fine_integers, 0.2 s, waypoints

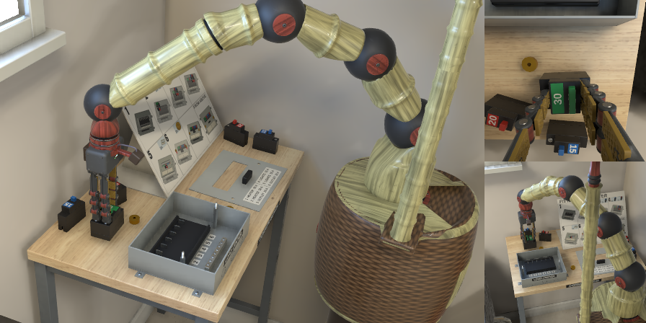R 626 410 79, -1 0 -100, -16 99 0, 43. Camera -97 1357 975, 32 -78 -53, -90 -43 10
62572,40988,7930,2459,-31257,50,4290

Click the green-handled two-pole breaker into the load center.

57273,41108,15430,13421,-28437,13,3379
